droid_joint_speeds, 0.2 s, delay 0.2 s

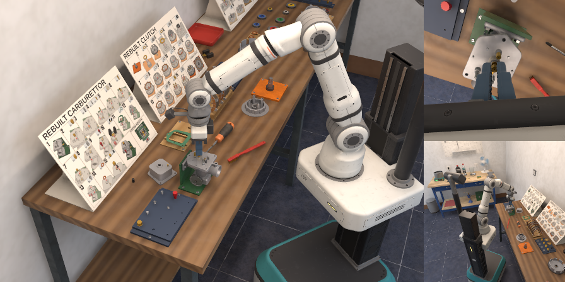R joints 20 18 107 0 55 5, 513 -169 999, 0 0 -100, -43 -90 0, 7. Torso joints 464. Base. Camera 1066 941 2119, -36 -66 -66, -88 47 0

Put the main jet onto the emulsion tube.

[0.00, 0.00, 0.00, 0.00, 0.00, -0.01, 0.96, -0.001, 0.000, 0.000, 0.00]
